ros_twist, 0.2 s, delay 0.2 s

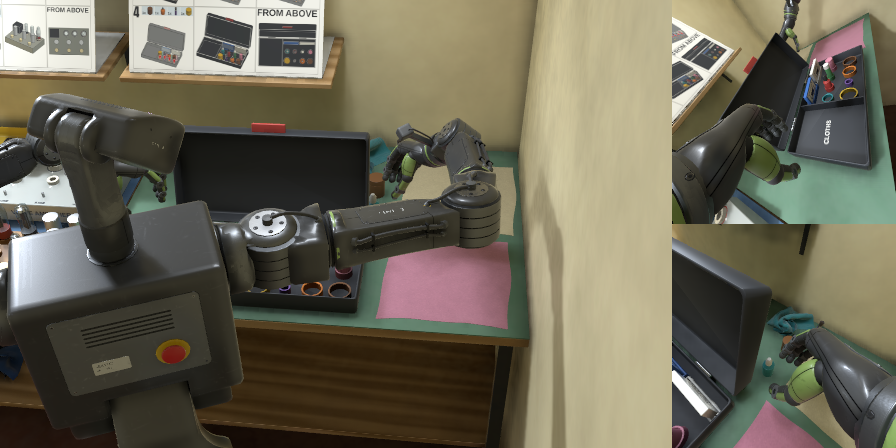R 415 -551 935, 8 45 -89, 99 -11 3, 44, tips 15 17 125, 21 76 125, 4 76 125, -12 77 122, -28 79 109. L 450 -45 990, 2 -17 -98, -19 97 -17, 55, tips 15 -12 124, 21 -82 125, 4 -82 126, -13 -82 122, -28 -85 109. Base. Camera -879 -81 1953, 75 -20 -63, -29 -96 -4

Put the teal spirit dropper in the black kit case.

right_twist: {linear: {x: 0.056, y: 0.017, z: -0.034}, angular: {x: 0.01, y: 0.05, z: 0.04}}
right_gripper: {position: 0.044}
right_thumb: {thumb_x: 0.000, thumb_y: 0.000, thumb_z: 0.000}
right_index: {index_x: 0.000, index_y: 0.000, index_z: 0.000}
right_middle: {middle_x: 0.000, middle_y: 0.000, middle_z: 0.000}
right_ring: {ring_x: 0.000, ring_y: 0.000, ring_z: 0.000}
right_little: {little_x: 0.000, little_y: 0.000, little_z: 0.000}
left_twist: {linear: {x: 0.000, y: 0.000, z: 0.000}, angular: {x: 0.00, y: 0.00, z: 0.00}}
left_gripper: {position: 0.055}
left_thumb: {thumb_x: 0.000, thumb_y: 0.000, thumb_z: 0.000}
left_index: {index_x: 0.000, index_y: 0.000, index_z: 0.000}
left_middle: {middle_x: 0.000, middle_y: 0.000, middle_z: 0.000}
left_ring: {ring_x: 0.000, ring_y: 0.000, ring_z: 0.000}
left_little: {little_x: 0.000, little_y: 0.000, little_z: 0.000}
cmd_vel: {linear: {x: 0.000, y: 0.000}, angular: {z: 0.00}}
